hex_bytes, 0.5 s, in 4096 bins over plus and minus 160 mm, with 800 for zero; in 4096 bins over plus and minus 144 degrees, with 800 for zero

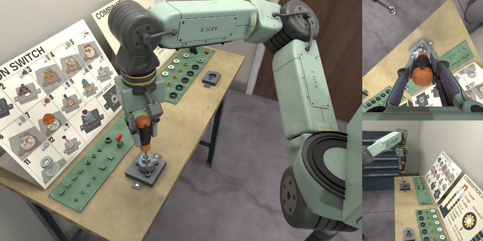R -67 444 406, 0 100 0, -90 0 -44, 30. Base. Camera 1457, 2 71 71, 100 -4 0

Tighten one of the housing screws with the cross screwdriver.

8027FC801800802ACCD2F800800800
